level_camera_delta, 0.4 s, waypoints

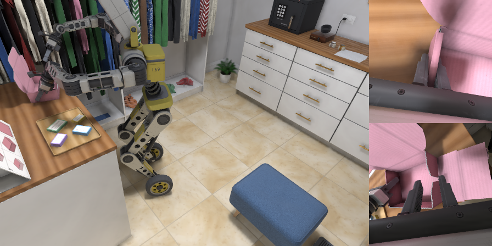R -829 692 1439, -38 72 -58, -36 46 81, 30. L -791 798 1175, -55 81 -20, -35 -1 94, 10. Base. Camera 1676, 3 63 78, 100 -4 0

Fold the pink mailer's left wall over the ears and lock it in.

R497502498500500500500 L500522499496500506499
